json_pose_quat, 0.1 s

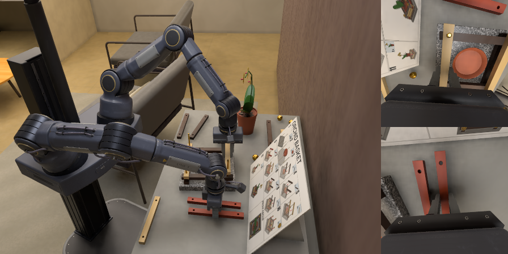R 617 9 15, 0 0 -100, 36 -93 0, 19. L 561 226 100, 0 1 -100, -90 -43 0, 19. Base. Camera 955 -640 937, -44 68 -59, 86 50 -6
{"right": {"position": [0.617, 0.009, 0.015], "rotation": [0.001, 0.983, 0.184, -0.001], "gripper": 0.019}, "left": {"position": [0.561, 0.226, 0.100], "rotation": [0.002, -0.847, 0.532, 0.003], "gripper": 0.019}, "base": [0.000, 0.000, 0.000]}

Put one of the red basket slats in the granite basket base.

{"right": {"gripper": 0.000}, "left": {"position": [0.561, 0.225, 0.077], "rotation": [0.003, -0.847, 0.532, 0.001], "gripper": 0.000}}
